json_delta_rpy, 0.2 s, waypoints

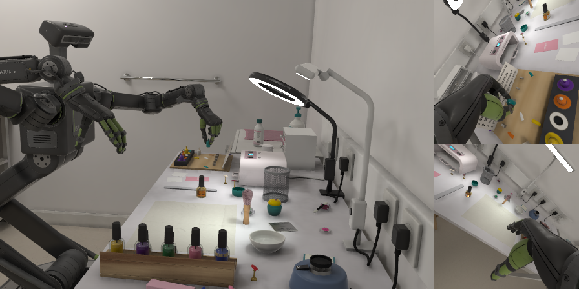R 343 -478 203, 0 0 -100, 100 0 0, 96, tips 15 -12 123, 21 106 124, 4 106 125, -13 107 122, -28 104 102. L 552 208 88, 1 1 -100, -77 64 0, 3, tips 15 -33 124, 16 -58 125, 7 -44 68, -9 -40 60, -21 -39 54. Base. Camera 742 -1560 455, -9 97 -21, 100 9 3

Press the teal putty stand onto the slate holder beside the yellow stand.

{"right": {"position": {"x": -0.5, "y": 0.7, "z": 0.4}, "rotation": {"roll": -0.1, "pitch": -0.1, "yaw": 0.0}}, "left": {"position": {"x": -36.6, "y": 28.3, "z": 2.4}, "rotation": {"roll": 0.0, "pitch": 0.2, "yaw": 0.0}, "grip": 0.00, "thumb": {"thumb_x": 1.8, "thumb_y": -16.3, "thumb_z": -5.3}, "index": {"index_x": 2.4, "index_y": 15.8, "index_z": -6.1}, "middle": {"middle_x": 0.0, "middle_y": 0.0, "middle_z": -2.4}, "ring": {"ring_x": -1.0, "ring_y": -0.1, "ring_z": -2.1}, "little": {"little_x": 0.3, "little_y": 0.1, "little_z": -0.5}}, "base": {"forward": 0.0, "left": 0.1, "turn_left": 0.0}}
